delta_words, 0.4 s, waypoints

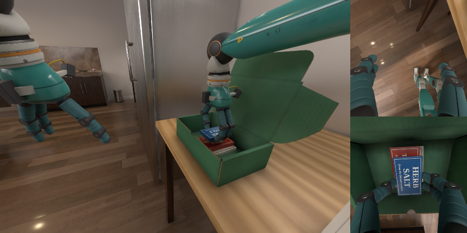R 124 202 354, 3 100 1, 37 0 -93, 49, tips 0 -33 145, 12 34 147, -12 34 146. L -223 142 235, 3 97 23, 99 0 -13, 126, tips 0 75 145, 12 -74 146, -12 -74 146. Base. Head 8 23. Camera 271, 0 39 92, 100 0 0

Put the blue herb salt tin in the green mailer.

R down 27 tipaway 0 close 15t500519495i500483497m500485497 L right 0 tipaway 0t500500499i500500500m500500500 B500500500 E499500
